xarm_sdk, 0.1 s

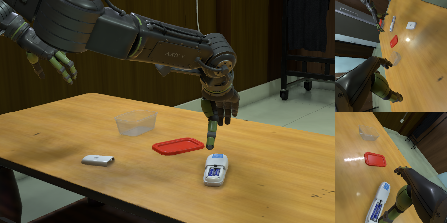R 430 -507 78, 3 2 -100, 86 51 3, 96, tips 14 -27 114, 22 122 114, 4 123 115, -12 123 111, -28 118 91. L 422 0 155, 50 7 -86, -16 99 -1, 88, tips 15 5 124, 24 -98 126, 6 -98 125, -10 -41 66, -21 -39 60. Camera -466 -1158 430, 73 63 -26, 65 -76 -3
right.set_servo_cartesian([430.3, -507.2, 77.5, 178.1, -0.3, 120.8])
right.set_gripper_position(850)
right.move_thumb(14.2, -27.2, 113.9)
right.move_index(21.6, 122.0, 114.2)
right.move_middle(3.8, 122.8, 114.7)
right.move_ring(-12.2, 122.9, 111.3)
right.move_little(-28.5, 118.1, 91.3)
left.set_servo_cartesian([421.6, -0.2, 155.2, -179.5, 30.6, -170.7])
left.set_gripper_position(781)
left.move_thumb(15.1, 5.1, 124.0)
left.move_index(24.0, -98.2, 125.7)
left.move_middle(5.9, -98.2, 125.2)
left.move_ring(-9.6, -40.5, 65.8)
left.move_little(-21.5, -39.3, 59.5)

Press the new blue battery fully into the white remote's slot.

right.set_servo_cartesian([412.1, -495.7, 111.3, 178.0, -0.4, 120.8])
right.move_thumb(15.0, -28.0, 113.3)
right.move_middle(3.9, 123.5, 115.2)
right.move_ring(-12.2, 122.9, 111.2)
right.move_little(-28.3, 118.8, 91.3)
left.set_servo_cartesian([421.4, -0.1, 155.1, -179.6, 30.6, -170.7])
left.move_thumb(14.8, 5.7, 123.9)
left.move_index(24.1, -98.0, 125.8)
left.move_middle(5.8, -98.3, 125.1)
left.move_ring(-9.7, -40.6, 65.8)
left.move_little(-21.4, -39.3, 59.6)
